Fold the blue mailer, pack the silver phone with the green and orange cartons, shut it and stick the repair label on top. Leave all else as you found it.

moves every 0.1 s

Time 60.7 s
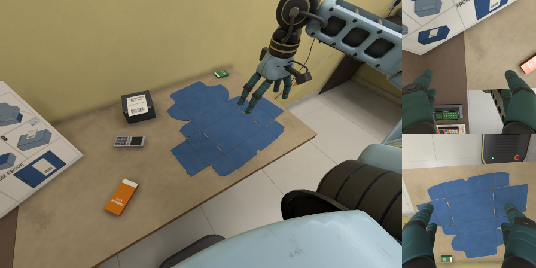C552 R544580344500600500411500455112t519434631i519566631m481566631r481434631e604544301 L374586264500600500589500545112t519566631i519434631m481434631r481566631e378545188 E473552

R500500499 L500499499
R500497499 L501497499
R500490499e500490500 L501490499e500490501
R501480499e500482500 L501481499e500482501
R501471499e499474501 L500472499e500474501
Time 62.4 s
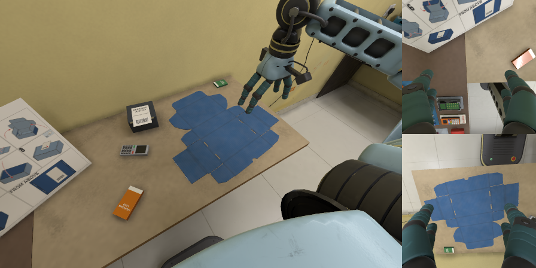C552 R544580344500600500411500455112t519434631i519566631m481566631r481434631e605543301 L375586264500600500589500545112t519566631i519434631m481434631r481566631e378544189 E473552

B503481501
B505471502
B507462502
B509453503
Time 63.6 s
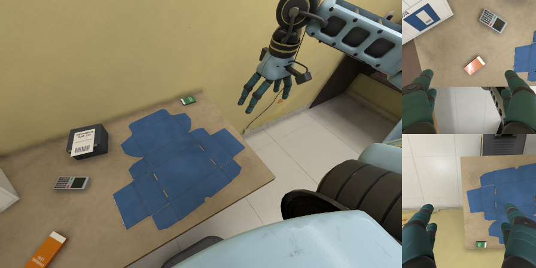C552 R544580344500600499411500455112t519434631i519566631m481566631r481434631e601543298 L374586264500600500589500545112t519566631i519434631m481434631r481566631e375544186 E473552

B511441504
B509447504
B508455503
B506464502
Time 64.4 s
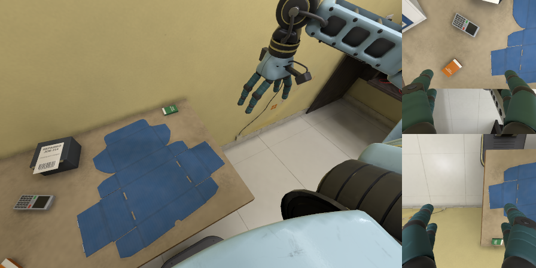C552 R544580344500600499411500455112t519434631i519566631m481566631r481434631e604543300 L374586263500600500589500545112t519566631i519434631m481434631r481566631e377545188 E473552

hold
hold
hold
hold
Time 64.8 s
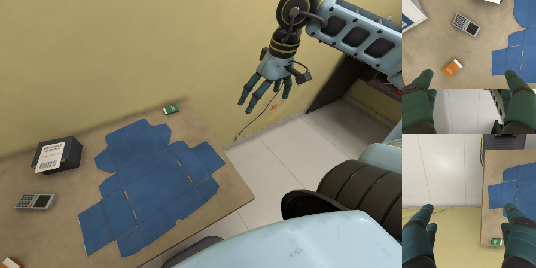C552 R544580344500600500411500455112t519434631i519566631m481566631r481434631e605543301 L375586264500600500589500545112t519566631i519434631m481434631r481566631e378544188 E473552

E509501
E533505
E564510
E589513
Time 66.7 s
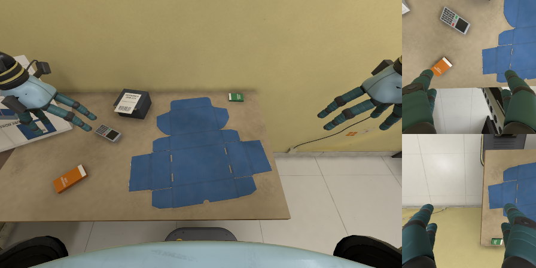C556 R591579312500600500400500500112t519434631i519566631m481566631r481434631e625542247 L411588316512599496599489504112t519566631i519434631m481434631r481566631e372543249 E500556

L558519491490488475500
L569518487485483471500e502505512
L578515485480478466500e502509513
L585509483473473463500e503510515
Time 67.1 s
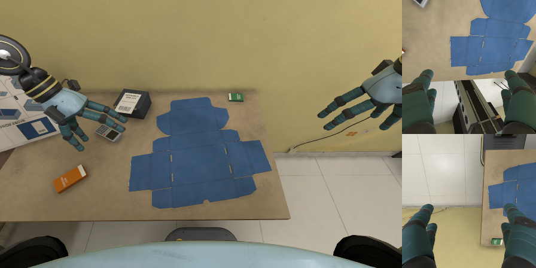C556 R590579312500600500400500500112t519434631i519566631m481566631r481434631e625542247 L435594312544589485588461527112t519566631i519434631m481434631r481566631e373544253 E500556

L588502483466467461500e503514515
L588495486457462461500e503517516
L584490492447457461500e504520516
Re500500501 L577488502438453463500e505525514
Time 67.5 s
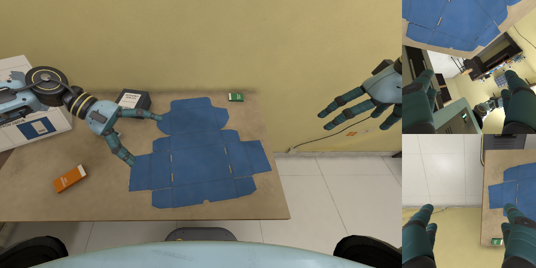C556 R590579312500600500400500500112t519434631i519566631m481566631r481434631e625542246 L465592308583551478546459579112t519566631i519434631m481434631r481566631e374548258 E500556

L566492513428449466500e505529511
L554501524418448469500e506535509
L542515535411445472500e507538506
L530529543410443476500e507537503
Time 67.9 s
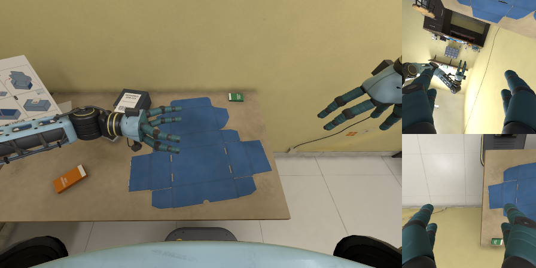C556 R590579312500600500400500500112t519434631i519566631m481566631r481434631e625542246 L484591317599509509488540591112t519566631i519434631m481434631r481566631e376558262 E500556

L519540543416445485500e507535500
L509547533427451496500
L502546517439460506500e506526498
L498541499450469515500e506521499
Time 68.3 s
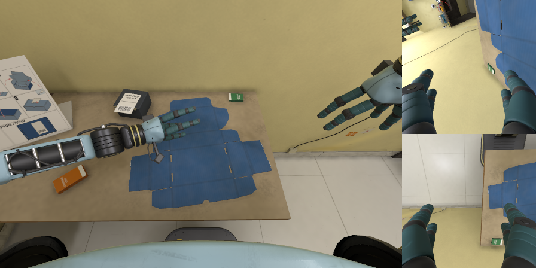C556 R590579312500600500400500500112t519434631i519566631m481566631r481434631e625542246 L487606329583529547459589518112t519566631i519434631m481434631r481566631e379568263 E500556

L494536480456480521500e505518499
L491529465462490525500e505513501
L487522455467498526500e505510502
L484514449471504527500e505508504
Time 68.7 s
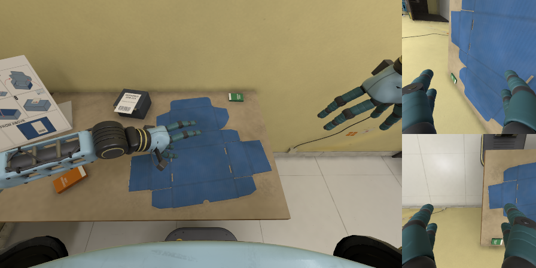C556 R590579312500600500400500500112t519434631i519566631m481566631r481434631e625542247 L483617318564568536437573476112t519566631i519434631m481434631r481566631e380573263 E500556

L481507445474509527500e505507505
L477501445477512526500e504506505
L475496447480514524500e505505506
L473493452483515521500e504505504
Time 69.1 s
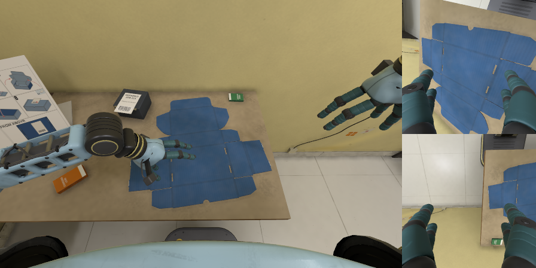C556 R590579312500600500400500500112t519434631i519566631m481566631r481434631e625542247 L475618300545589508416545470112t519566631i519434631m481434631r481566631e381575264 E500556

L474492457485515519500e503505504
L475491464488514516500e504504504
L479492471490512513500e504504504
L483493478493510510500e503503503
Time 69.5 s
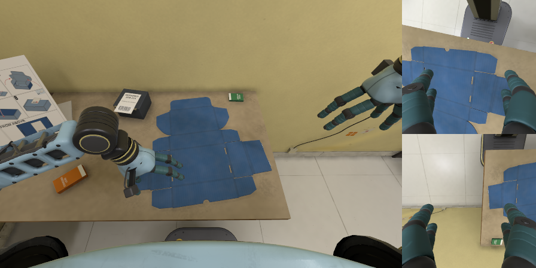C556 R590579312500600500400500500112t519434631i519566631m481566631r481434631e625542247 L467615288529595491406526478112t519566631i519434631m481434631r481566631e382576264 E500556

L488495485495507507500e503503503
L493497492
L497498496
L499499498499501501500
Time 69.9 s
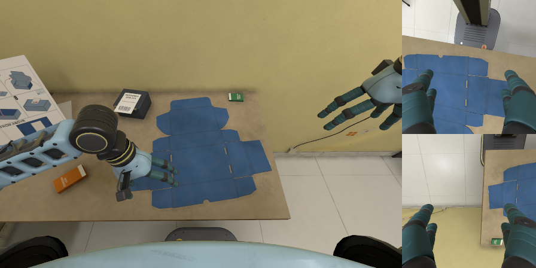C556 R590579312500600500400500500112t519434631i519566631m481566631r481434631e625542247 L465614285524596486404521482112t519566631i519434631m481434631r481566631e382576264 E500556

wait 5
L499500499
hold
hold
hold
R498500499500500501500
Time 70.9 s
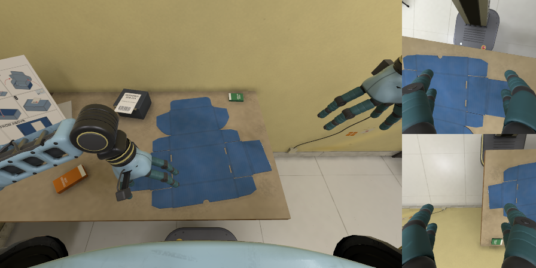C556 R590579312500600500400500500112t519434631i519566631m481566631r481434631e625542247 L465614285523596486404521483112t519566631i519434631m481434631r481566631e383576265 E500556

R492501500500499503500
R481503502500499508500 L499499499
R467505504501498515500
R452506506501499523500
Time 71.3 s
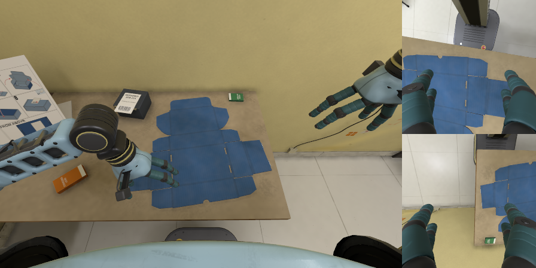C556 R583580314489599500401489499112t519434631i519566631m481566631r481434631e624542247 L465614285523596486404520483112t519566631i519434631m481434631r481566631e383576265 E500556

R437505507500500530500 L499500499
R423500508498503537500
R412492509497507544500
R405482512494513551500
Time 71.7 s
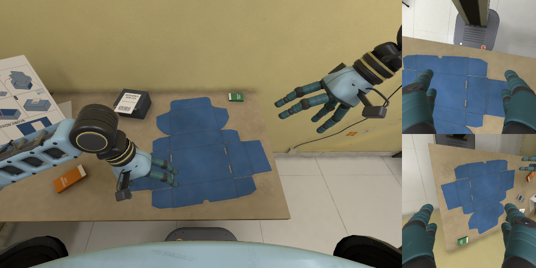C556 R557580317451587499413451503112t519434631i519566631m481566631r481434631e623540251 L465614285523596486404520483112t519566631i519434631m481434631r481566631e382576265 E500556

R405471518490520556500
R412462528484528558500e496509519
R426459542478537558500
R444465556470545556500
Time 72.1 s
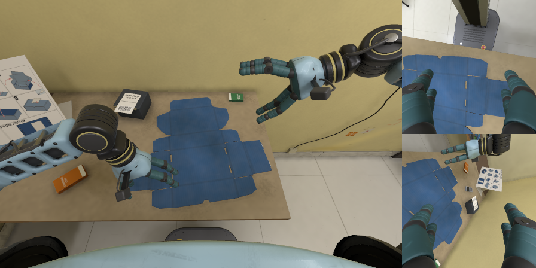C556 R527567327410542510464414537112t519434631i519566631m481566631r481434631e622541258 L465614285523596486404520483112t519566631i519434631m481434631r481566631e383576265 E500556

R466482569462553552500
R489510577453559545500
R509545574444562536500
R522580560437562526500e490530519
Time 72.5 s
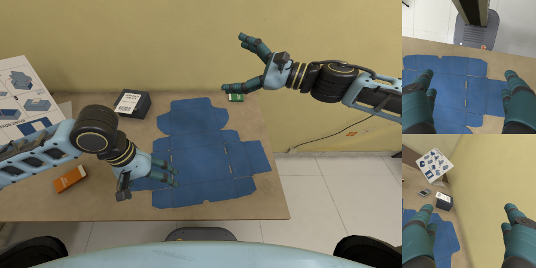C556 R523571353418515555540448575112t519434631i519566631m481566631r481434631e619547266 L465614285523596486404520483112t519566631i519434631m481434631r481566631e383576264 E500556

R526600539435558516500e489532520
R518597519438547506500e485533523
R503574504445533499500e480531527
R489546493452519494500e475528530
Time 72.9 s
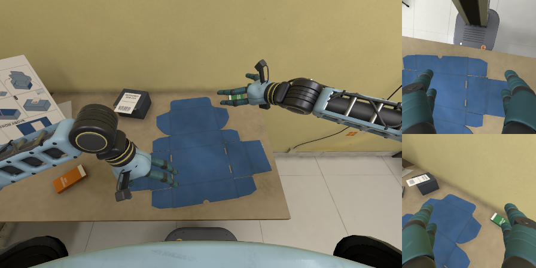C556 R529600361449553567580501560112t519434631i519566631m481566631r481434631e615557273 L465614285523596486404520483112t519566631i519434631m481434631r481566631e382576265 E500556

R483529483458507490500e473527529
R489522474463500487500e475526523
R499521469468496485500e478525517
R507519468472495485500e482524511
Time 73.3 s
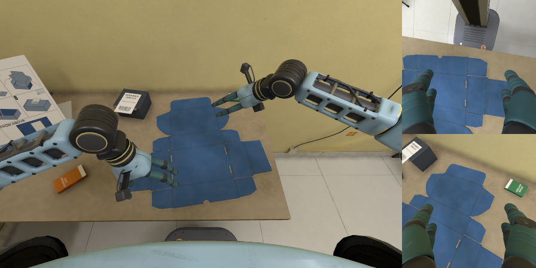C556 R527609353459583539582514555112t519434631i519566631m481566631r481434631e607565280 L465614285523596486404521483112t519566631i519434631m481434631r481566631e383576264 E500556

R511516469475494487500e484522508
R511512471478494490500e486519506
R510508475482494492500e489515504
R508505480486495494500e491512503
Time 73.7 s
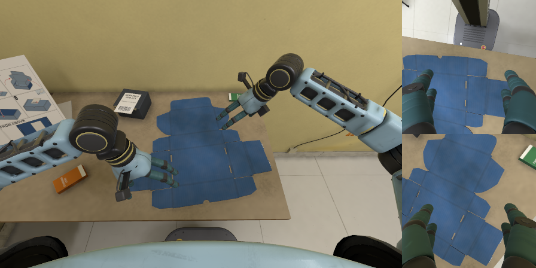C556 R530613343467593515580519557112t519434631i519566631m481566631r481434631e603572282 L465614285523596486404521483112t519566631i519434631m481434631r481566631e383576264 E500556

R506503486491497496500e494508502
R504501492495498498500
hold
hold
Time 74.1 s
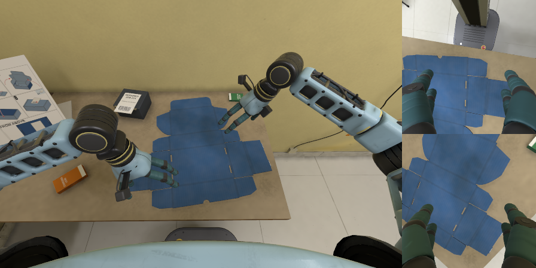C556 R531614340469595508579521558112t519434631i519566631m481566631r481434631e602574282 L465614285523596486404521483112t519566631i519434631m481434631r481566631e383576264 E500556

hold
hold
R500500499
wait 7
R500513499t500502500i500498500m500498500r500502500 L500514500t500498500i500502500m500502500r500498500
R500527499t500512500i500488500m500488500r500512500 L501528500t500488500i500512500m500512500r500488500
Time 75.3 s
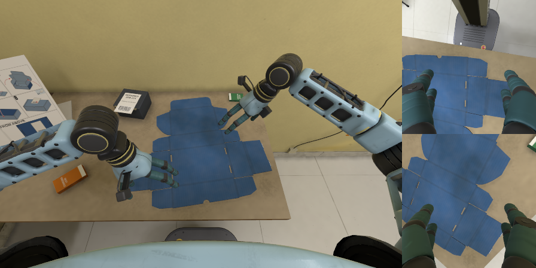C556 R531616340469595508579520558112t519435631i519565631m481565631r481435631e602574282 L465616285523596486404520483112t519565631i519435631m481435631r481565631e383576264 E500556

R500539499500500499500t500512500 L500539499t500488500i500512500m500512500
R500541499t500511500i500489500m500489500r500511500 L500541498501500500500t500489500i500511500m500511500r500489500
R500541499t500504500i500494500m500494500r500507500 L500541498t500496500i500507500m500507500r500494500
R500540498t500507500i500489501m500489501r500511501 L500540498t500493500i500511501m500511501r500489501
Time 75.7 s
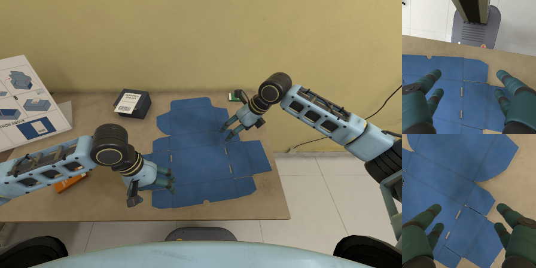C556 R531629340470595508579520558089t519448631i519552631m481552631r481448631e601579281 L465630285523596486404521483088t519552631i519448631m481448631r481552631e383580261 E500556

R500536498t500504500i500497500m500497500r500503500 L500536499t500496500i500503500m500503500r500497500
R500531498i500497499m500497499r500503499 L500531499t500498500
R500525499t500510500i500485499m500485499r500516499 L500525500t500489500i500517499m500517499r500483499
R500520499t500500499i500500499m500500499r500500499 L501520500t500499499i500501499m500501499r500499499
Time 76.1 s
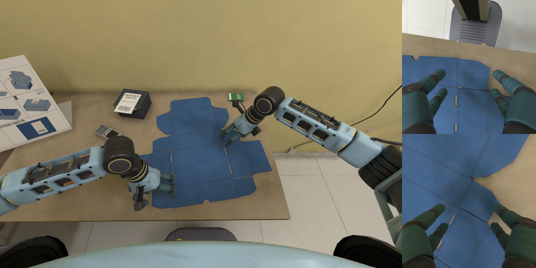C556 R531640340470595508579520558071t519456631i519543631m481543631r481458631e599583279 L465640285523596486404520483070t519544632i519458632m481458632r481543632e384583259 E500556

R500516498t500499500 L501515500t500492500i500511500m500512500r500489500
R500513498 L501512500t500505499i500492499m500492499r500507499
Rt500498500r500496500 L500508499t500504500
R500504499
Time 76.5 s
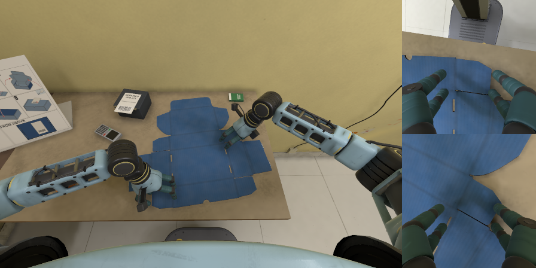C556 R531643340470595509579519558080t519452631i519548631m481547631r481452631e599584279 L465644285523596486404521483076t519547631i519454631m481454631r481542631e384584259 E500556

Lm500496500r500507500
Rm500502501 L499502499500499500500r500508500
Lr500509500
Lr500510500
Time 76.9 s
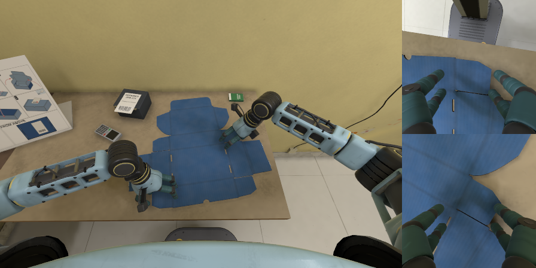C556 R531643341471595509579519558080t519452631i519548631m481546631r481452631e598584280 L465644285522597487404520483079t519548631i519452631m481452631r481542631e384584259 E500556

Rm500503501 Lr500512500
R499503496499502501500 L499502503499501500500r500513500
R499503490499504501500m500504500 L498502508499503500500r500513499
R499503485499506501500m500504500 L496502513499506499500r500513499
R501503483499508502500 L494502515500508499500r500512499
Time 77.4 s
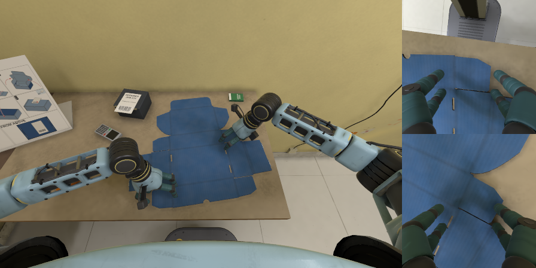C556 R531643339472595510581518556080t519452631i519548631m481550631r481452631e599584279 L464644287521597486403519485080t519548631i519452631m481452631r481548631e385585260 E500556

R501503484499509502500 L493502515500509498500r500510499
R501503486498509502500m500498501 L493502514500509499500
R501503488498508501500m500497501e507498494 L494502511500507499500r500505500
Rm500496501 Lr500503500
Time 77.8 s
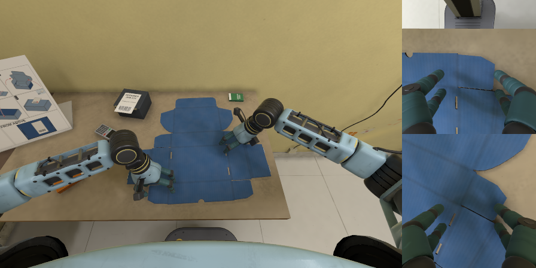C556 R531643335472595513586518548080t519452631i519548631m481553631r481452631e602584276 L462644292520597484402519494080t519548631i519452631m481452631r481554630e386584262 E500556

Rm500494501 L498502503r500501501
R500503497499501502500m500494501 Lr500499501
Rm500493501 Lr500498501
Rm500493501 Lr500497501
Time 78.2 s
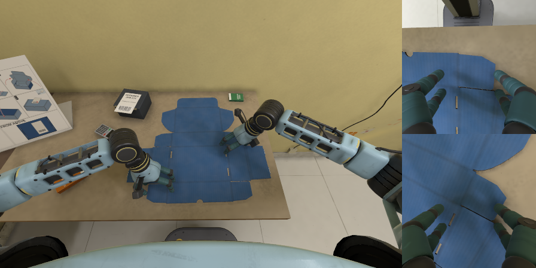C556 R531643334473595514587518546080t519452631i519548631m481552631r481452631e603584276 L462644292519597484402519496080t519548631i519452631m481452631r481554631e386584263 E500556

R499501498t500505499i500494497m500491501r500505498 L500499502t500494500i500507501m500506500r500494501
R499491499t500512489i500485486m500486490r500513487 L503484508500502498500t500488500i500513500m500512500r500487500
R499481501499502502500t500514485i500482483m500486489r500515485 L507468516501505499500t500488500i500513500m500512500
R500473509499504503500t500515483i500485484m500482483r500515483 L513467530506514503500t500494500i500510500m500511500r500488500
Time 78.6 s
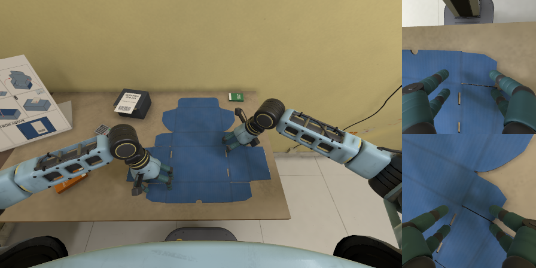C556 R531641333472595513587519546056t519463622i519535621m481540625r481463623e603583275 L463640294520597484402520497060t519538631i519461631m481460631r481545631e387584264 E500556

R501475517499507504500t500510488i500491489m500486486r500511488 L518477543511524507500t500495500m500505500r500488500
R502484526499509504500t500505495i500496495r500505494 L521490552514531509500m500504500r500495500
R502492532499510505500t500502498m500496496r500503497 L523495557516534510500r500495500
R502498534499510504500t500501499i500498499 L523497557517535511500t500498500i500504500m500504500r500497500
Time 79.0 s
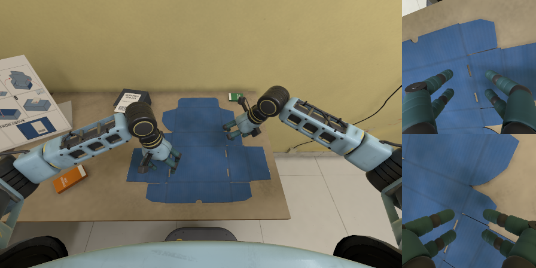C556 R531635341469594514590524538038t519473612i519527611m481527612r481473612e601582278 L468634310508599492405510529051t519533631i519466631m481466631r481536631e397585277 E500556

R501500535499510504500t500505498i500494498m500495499r500506498 L523498557518536511500t500499500i500501500m500501500
R501500535500510504500t500502499i500498499m500498499r500503499 L522498556518536511500
R501501535500510504500t500499500i500501500m500500499r500499500 L522498556518536511500i500499500
R502501535500510504500r500498500 L522498556518535511500t500501500
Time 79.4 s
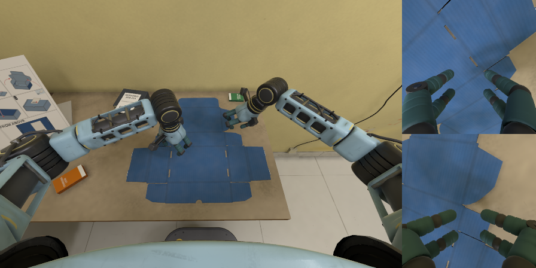C556 R532635353466593516592529527033t519475610i519524610m481525611r481476610e596583282 L476634329496599510424491565048t519533631i519468631m481467631r481534631e410582288 E500556

R502501535500510504500 L522498557518535511500
R502501535500510504500r500499500 L521499557518536511500
R501502534500509504500 L521499557518536510500
R501504534500508504500 L521499557518536510500
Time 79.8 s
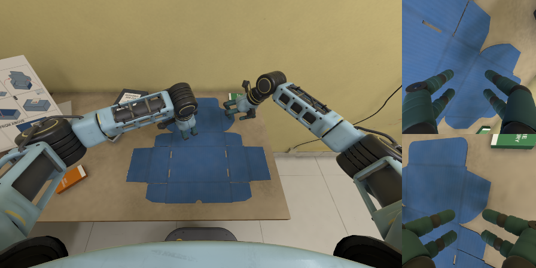C556 R532636365463591519593534516036t519474611i519526611m481526611r481474611e589583287 L483633349493595530458469585050t519533631i519467631m481467631r481534631e420578295 E500556

R501507532501506503500 L520499557517535510500
R501511526501504501500 L519503556515529508500
R501514518 L518508554512522506500
R500516510 L513517542508513503500
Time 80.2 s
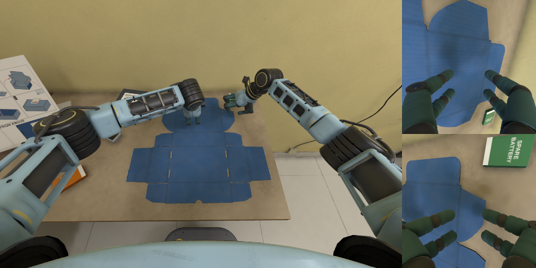C556 R533639374462590520592536511036t519474611i519526611m481526611r481474611e581582291 L490635368497588546492453588050t519533631i519467631m481467631r481534631e429575298 E500556

R500516504 L508523529
R500514501 L503525516
R499511499 L500523508
R499507499 L499515503
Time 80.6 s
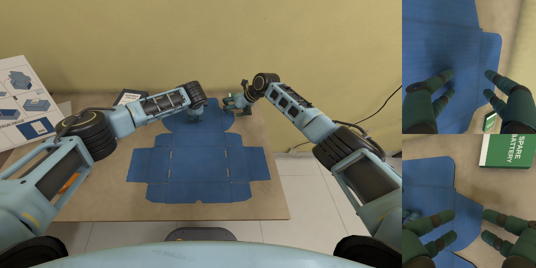C556 R533644376462590521593536511036t519474611i519526611m481526611r481474611e578583292 L492642376498587550498450587050t519533631i519467631m481467631r481534631e437577298 E500556

hold
Li500498500
Li500497501m500497501
Li500496501m500496501
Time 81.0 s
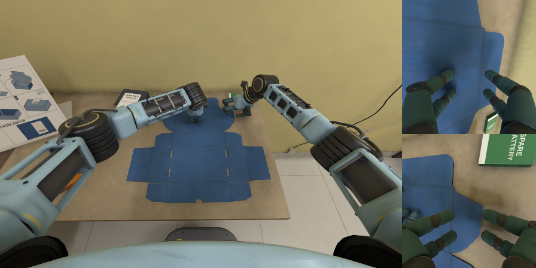C556 R533645376462590521593536511036t519474611i519526611m481526611r481474611e577584293 L492643377499587550498450587047t519533631i519470630m481470631r481534631e438578299 E500556

Li500495501m500495501
R500502499500501500500
R500506499 Li500494501m500494501
R500509499500502501500e499500500 Li500494501m500494501
R499509499 Li500493501m500493501
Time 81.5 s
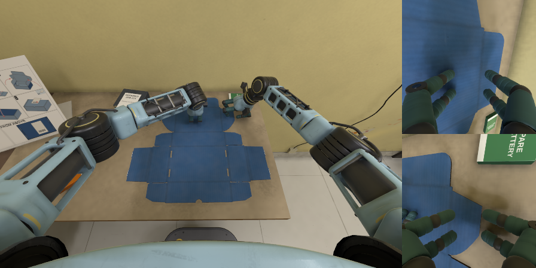C556 R533647376462590522593536510036t519474611i519526611m481526611r481474611e577584292 L492643377499587550498450587048t519533631i519469630m481469631r481534631e438578299 E500556

R497506500 Lm500493501
R493503499500500500500 Li500493502m500493501
R490501500 Li500493502m500492501
R489500500 Li500492502
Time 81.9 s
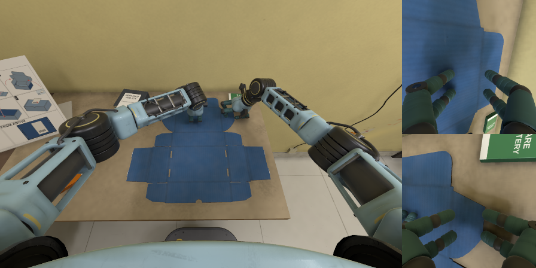C556 R531648376462590522593536510036t519474611i519526611m481525610r481474611e576584293 L492643377499587550498450587048t519533631i519469631m481469631r481534631e438578299 E500556

R490499500m500502501
R493497500 Lm500492501
R493495500m500501501 Li500491501m500491501
R493493500
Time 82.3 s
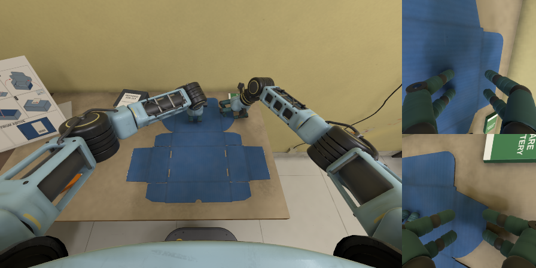C556 R530647376463590522593536510036t519474611i519526611m481529613r481474611e575584293 L492643377498587550498450587049t519533631i519468631m481468631r481534631e438578299 E500556

R494491500m500499499
R494489500 L499506500i500490501m500490501
R492487500m500496496
R490486500
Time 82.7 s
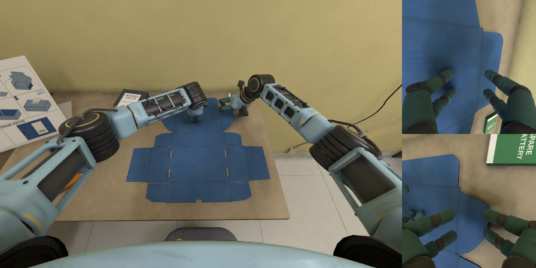C556 R529644376463590522593536510036t519474611i519526611m481530614r481474611e576583293 L492643377498587550498450587049t519533631i519468631m481468631r481534631e438578299 E500556

R488485500m500495495
R486484500m500494495 Lm500490502
R484485500m500494494 Li500490502m500489502
R482487500m500494494
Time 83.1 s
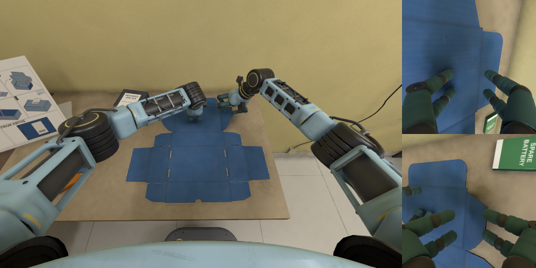C556 R527639376463590522593535510036t519474611i519526611m481527611r481474611e576582294 L491643377498587550498450587049t519533631i519468631m481468631r481534631e438578299 E500556

R481490499 Li500489501m500489501
R481493499
R490496495493501501500
R505498487480501500500m500502502
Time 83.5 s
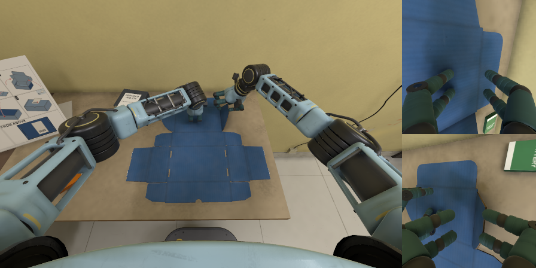C556 R523636375463591518593536509036t519474611i519526611m481522606r481474611e575580295 L492642377499587550498450587049t519533631i519468632m481468632r481534631e438577299 E500556

R512499484475501500500m500503503 Lm500488500
R512497488481500500500m500503504
R505498493490500501500m500503503 Li500489500
L500507499501500500500
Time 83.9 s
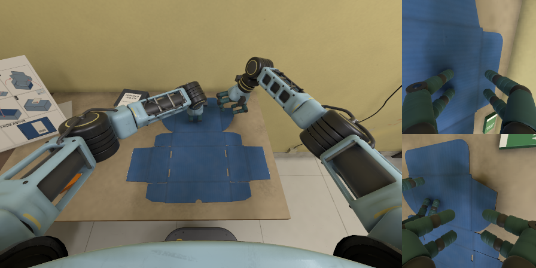C556 R526636371462593500593538501036t519474611i519526611m481526610r481474611e569577298 L492642377499587550498450587050t519533631i519467631m481467631r481534631e438577299 E500556

Li500489500
L500507499
R502501500
R507510500
R514520499 Li500489501
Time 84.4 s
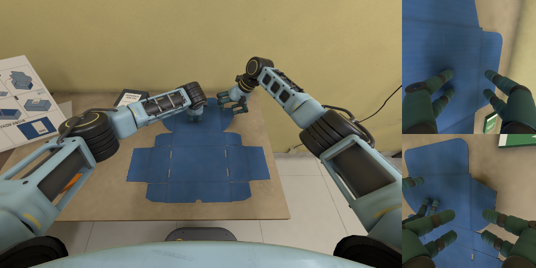C556 R527636371462593500593538501036t519474611i519526611m481526610r481474611e569576298 L492642377499587550498450587050t519533631i519467631m481467631r481534631e439577299 E500556

R519529498 Lm500488501
R519531498
R508523499
R495514499
